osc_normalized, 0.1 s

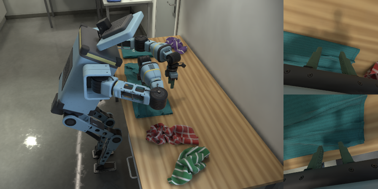R 352 -109 916, 0 0 -100, -3 -100 0, 41. L 541 -116 921, 1 0 -100, -4 -100 0, 47. Base. Camera 70 -1325 1893, 17 75 -64, 98 -21 0

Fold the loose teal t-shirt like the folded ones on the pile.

[0.000, 0.000, 0.000, 0.000, 0.000, 0.000, 0.26, 0.000, 0.000, 0.000, 0.000, 0.000, 0.000, 0.15, -0.048, -0.099, 0.001]
